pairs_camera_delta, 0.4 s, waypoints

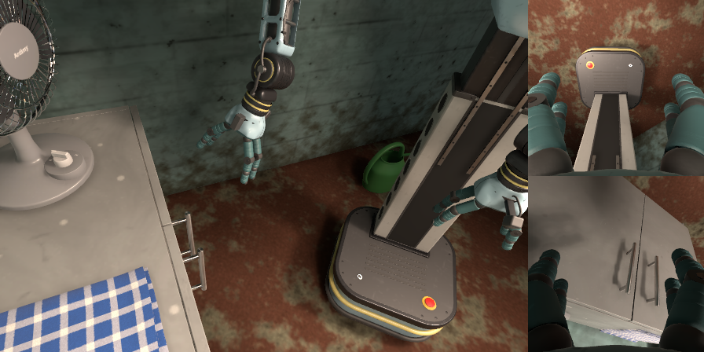R -85 -40 756, -47 75 46, 77 60 -20, 112, tips 19 -66 131, 19 66 131, -19 66 131, -19 -66 131. L 419 100 666, -8 68 72, -93 -32 19, 112, tips 19 66 131, 19 -66 131, -19 -66 131, -19 66 131. Camera 1321, 9 -69 -72

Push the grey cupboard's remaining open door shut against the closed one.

done
